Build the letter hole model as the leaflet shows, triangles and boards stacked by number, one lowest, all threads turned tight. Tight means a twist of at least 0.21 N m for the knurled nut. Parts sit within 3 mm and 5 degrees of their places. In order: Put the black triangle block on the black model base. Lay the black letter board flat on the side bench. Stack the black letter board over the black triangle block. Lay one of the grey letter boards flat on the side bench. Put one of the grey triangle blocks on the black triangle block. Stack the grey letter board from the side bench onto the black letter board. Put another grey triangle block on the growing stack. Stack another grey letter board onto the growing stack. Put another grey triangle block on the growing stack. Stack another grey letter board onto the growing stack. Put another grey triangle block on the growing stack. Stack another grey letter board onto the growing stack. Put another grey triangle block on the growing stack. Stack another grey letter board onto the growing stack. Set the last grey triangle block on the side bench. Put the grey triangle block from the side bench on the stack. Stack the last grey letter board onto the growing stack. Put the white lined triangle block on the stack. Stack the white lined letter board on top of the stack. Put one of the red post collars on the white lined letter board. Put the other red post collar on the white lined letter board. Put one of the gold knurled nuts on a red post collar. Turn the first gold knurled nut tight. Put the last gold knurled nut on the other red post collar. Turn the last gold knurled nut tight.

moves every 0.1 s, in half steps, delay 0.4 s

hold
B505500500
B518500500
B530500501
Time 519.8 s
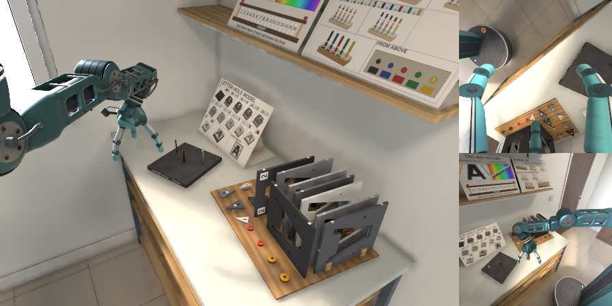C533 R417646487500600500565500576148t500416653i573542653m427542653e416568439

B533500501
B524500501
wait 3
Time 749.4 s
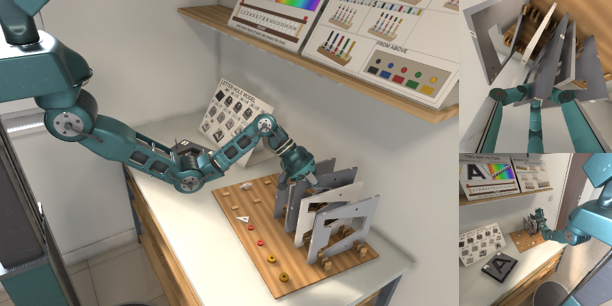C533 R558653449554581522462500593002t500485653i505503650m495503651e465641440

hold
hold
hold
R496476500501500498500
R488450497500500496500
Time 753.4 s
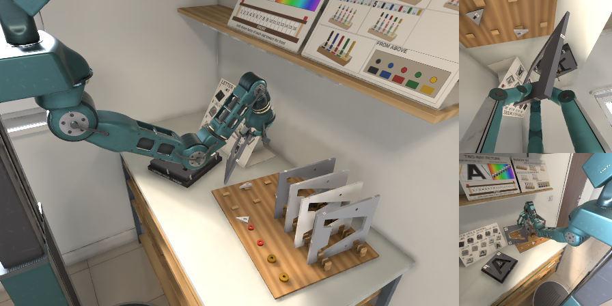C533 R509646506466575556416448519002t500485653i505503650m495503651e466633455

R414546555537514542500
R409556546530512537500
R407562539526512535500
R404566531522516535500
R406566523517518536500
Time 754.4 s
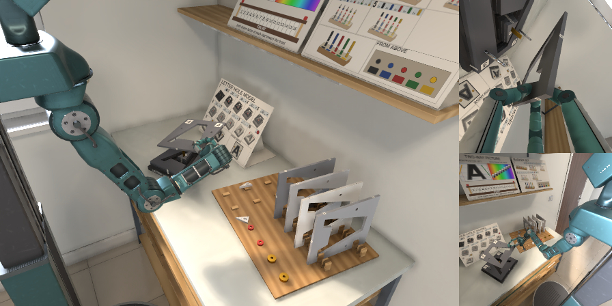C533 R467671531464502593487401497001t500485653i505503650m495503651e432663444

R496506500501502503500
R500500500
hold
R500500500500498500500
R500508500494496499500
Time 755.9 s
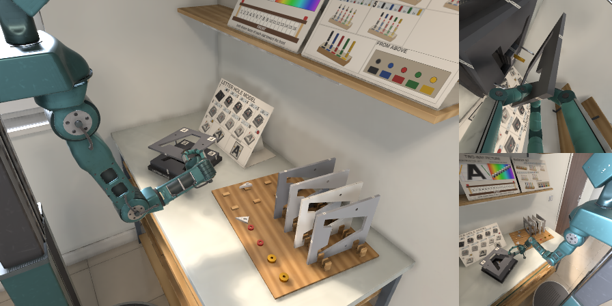C533 R457682530471502596500400502001t500485652i505503650m495503651e420668439

R500514500
R500514500
R500512500
hold
hold
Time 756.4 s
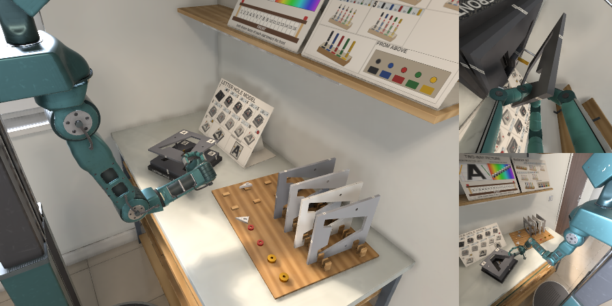C533 R457685530470502595500400502001t500485652i505503650m495503651e420668439

hold
R498510499
R498520499
R501522498t500534477m535480462
R501522498
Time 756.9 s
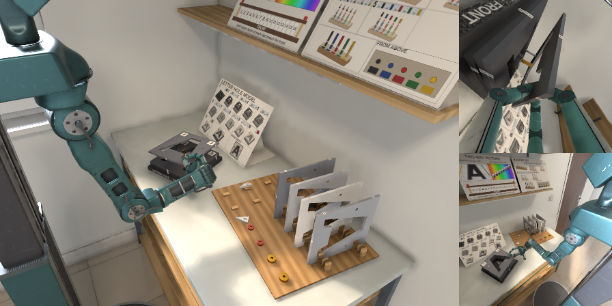C533 R457687531470502595500400502001t500485652i505503650m495503651e420668439

R499514497
R498504499
hold
hold
Rt500498500i502501500m503498495
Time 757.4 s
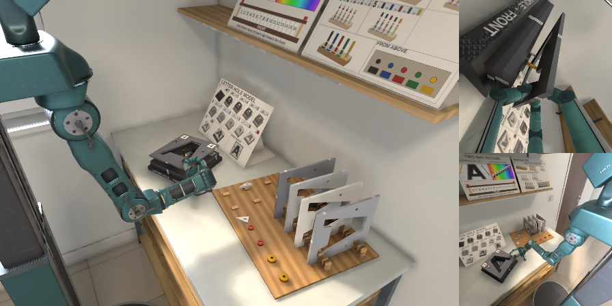C533 R457692530470501595500400502001t500485652i505503650m495503651e420668439

Rt500497500i509505503m491505500
R499500497499500502500t500497500m491505500
Rt500500499m488507501
R499500502500500500500t500502499m486508503
R499500502t500503499m495503502
Rt500503500m502499501
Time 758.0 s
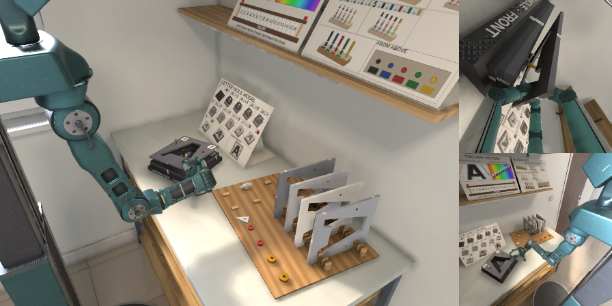C533 R457692530470502595500400502007t500483653i508504650m493504650e420668439

Rt500503501m506497500
Rt500502502
hold
Rt500499500
Rt500499499
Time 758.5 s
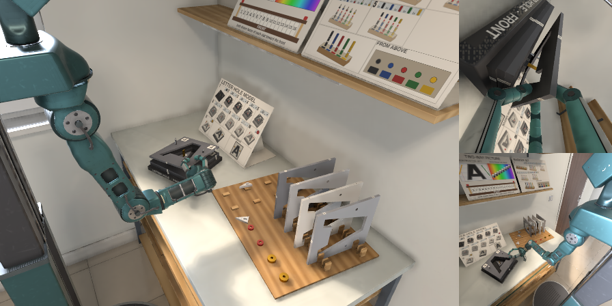C533 R457692530470502595500400502019t500485652i514508652m480511653e420668439

R500500500498500499500t500498497
R499502502488500497500t500498496
R499504502479500493500t500499496
R499506502473500491500
R499506502473500493500t500501502
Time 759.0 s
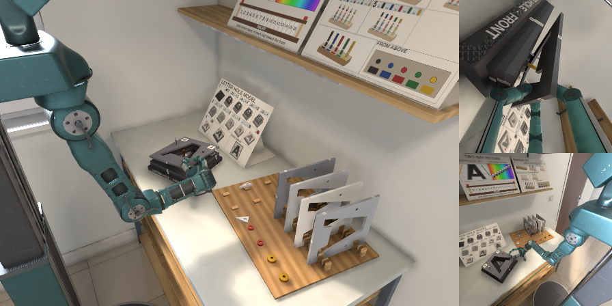C533 R457692530470502595500400502017t500484653i514508653m485509653e420668439

R498504504473500493500t500502505
R501504503473500491500t500507504
R501504503473500491500t500507503
R499504502475500492500m501499500
R502502494484500496500t500503499m502499500
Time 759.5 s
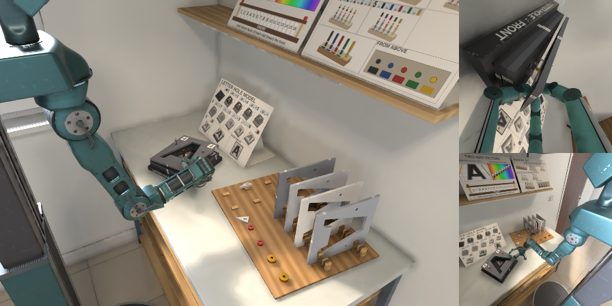C533 R457694531471523593494403523018t500483651i514508653m485509653e420667441

R504500484492500499500t500500495
R507500479t500489498m504498499
R506500476496500498500t500489497i499500500m504498498
R507498479492500499500t500490496
R505500483484500496500t500497496m499501500
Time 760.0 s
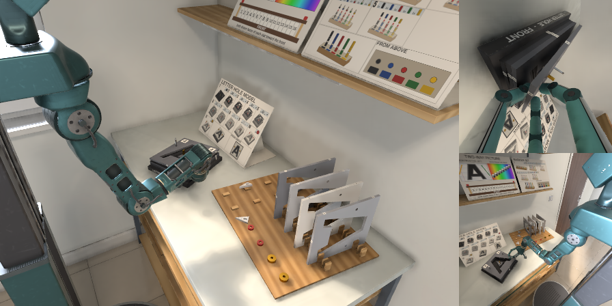C533 R457696530473543586487410541016t500486656i514508653m484509654e422666444

R503500493479500493500t500506498
R501498498477500492500t500509501m497502501
R504490486483498495500t500507503
R508486471
R511484463
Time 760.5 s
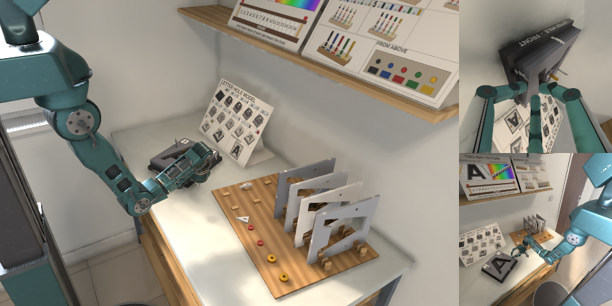C533 R459696524475553581485415551020t500477649i514508653m487508652e423666445

R510484465
R507490479
hold
R500500500
hold
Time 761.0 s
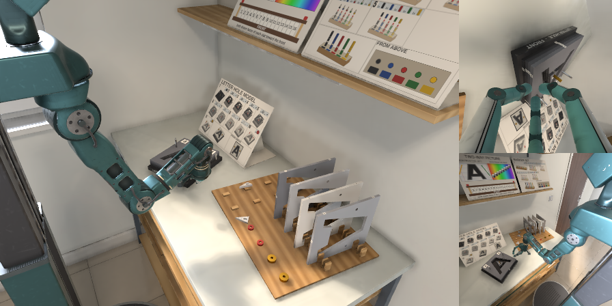C533 R461693519476560576482420557016t500484652i513508653m485509653e424665445

R502496501t500497500i503502500m498501500
R514484508502496494500t500492500i508505500m494504500
R530470517505488489500t500487500i512507500m489506500
R548452525503480482500t500484500i515509500m486508500
R563436531503476477500t500482500i516509500m484509500
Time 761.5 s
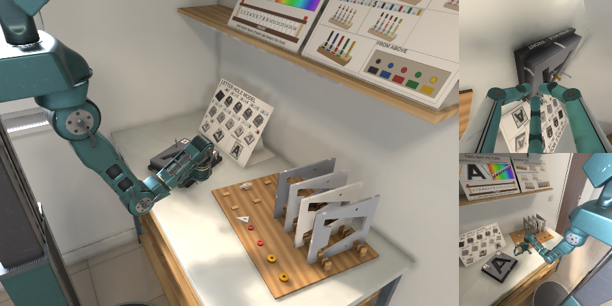C533 R461692517475560576482420557017t500484652i514508653m485509653e424666444

R567428531504474476500t500482500i516509500m484509500
R569424527502474475500t500482500i516509500m484510500
R567422522500474474500t500483500i516509500m484509500
R564420518498476475500t500483500i517510500m483510500
R560418517498476475500t500483500i517510500m483510500
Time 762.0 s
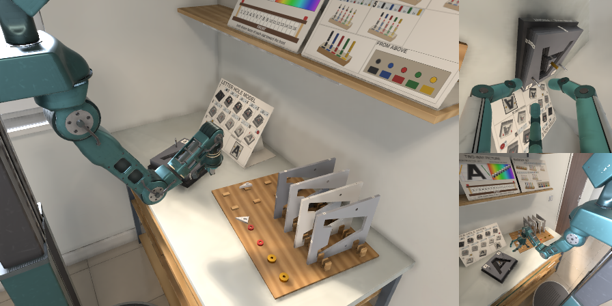C533 R473680523472561574462422550058t500462653i532518653m468518653e433661451

R559416514496478474500t500482499i516509499m484509499
R558414512495478476500t500483500i516509499m484509499
R555414508492480477500t500485500i514508499m486508499
R548422505494482478500
R538434503494486482500t500495500
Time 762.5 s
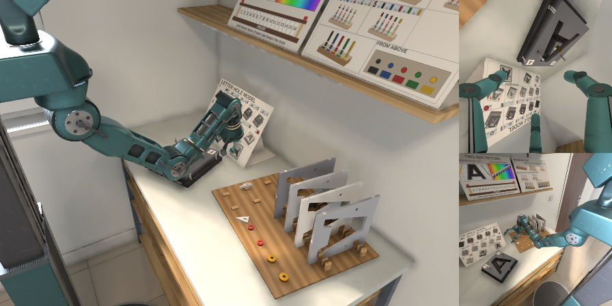C533 R490659528470568567435434538115t500434653i557533653m443533653e450646462

R528450501495490487500
R517464501498494490500
R509482499
hold
R500500500500500500500
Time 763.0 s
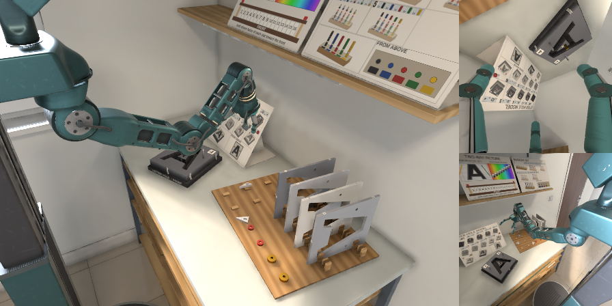C533 R503639530473577558418450529148t500416653i573542652m427542652e461628470

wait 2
R500506500
R500516500e500516500
R500526500e500528500
R500536500e500538500
R500544500e498544499
